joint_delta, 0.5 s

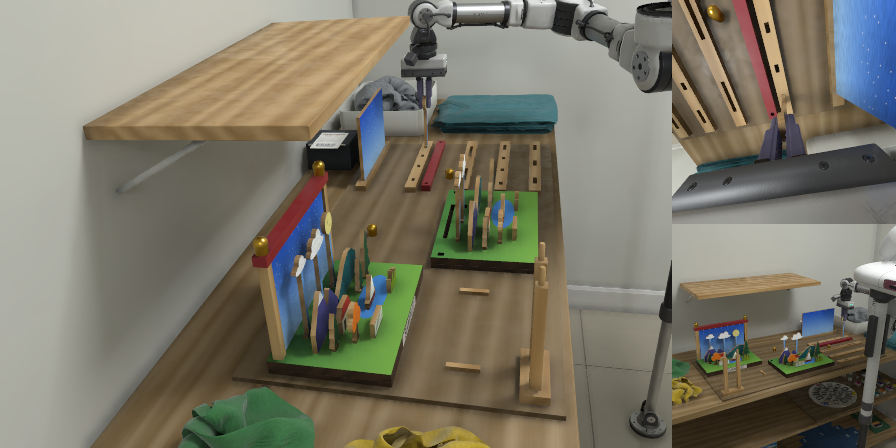R joints 67 96 -85 87 -83 95 -71, 762 -216 145, 0 1 -100, 100 3 0, 7. Torso joints 630. Base. Camera 466 1376 635, 30 -84 -45, -95 -29 -9

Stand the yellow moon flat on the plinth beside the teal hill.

R511523523518524521512493 B500500500
